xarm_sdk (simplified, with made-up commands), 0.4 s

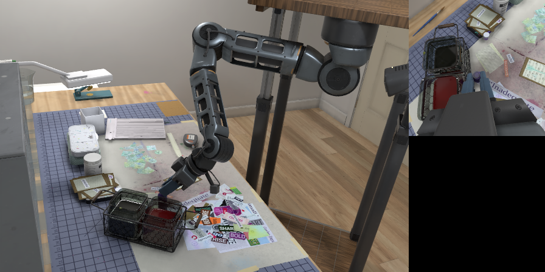R 646 -393 105, 11 -63 -77, -99 -17 0, 17. Camera 1564 50 850, -82 -30 -48, -38 92 8
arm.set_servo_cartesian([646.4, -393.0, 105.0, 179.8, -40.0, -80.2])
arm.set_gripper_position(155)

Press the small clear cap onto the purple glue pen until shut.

arm.set_servo_cartesian([645.6, -391.5, 98.3, 179.8, -39.8, -80.2])
arm.set_gripper_position(0)
